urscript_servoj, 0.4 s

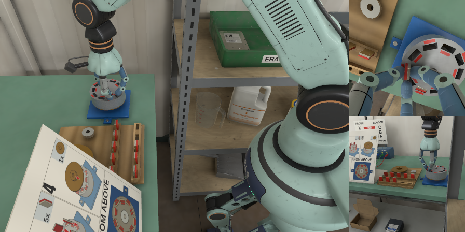R joints 26 30 93 7 52 67, 462 -223 76, -1 4 -100, -13 -99 -4, 13, tips 0 -12 148, 10 7 148, -17 9 146. Torso joints 269. Base. Camera 336 367 584, -8 -69 -72, -100 8 4
servoj([0.4561, 0.5196, 1.6222, 0.1221, 0.9041, 1.1678])
rq_move(231)
set_thumb([0.000, -0.012, 0.148])
set_index([0.010, 0.007, 0.148])
set_middle([-0.017, 0.009, 0.146])
set_torso([0.269])
set_base([0.000, 0.000, 0.0000])

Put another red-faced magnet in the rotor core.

servoj([0.4392, 0.4612, 1.6583, 0.1157, 0.9256, 1.1384])
rq_move(211)
set_thumb([0.000, -0.019, 0.147])
set_index([0.016, 0.010, 0.147])
set_middle([-0.018, 0.010, 0.146])
set_base([0.000, 0.000, -0.0001])
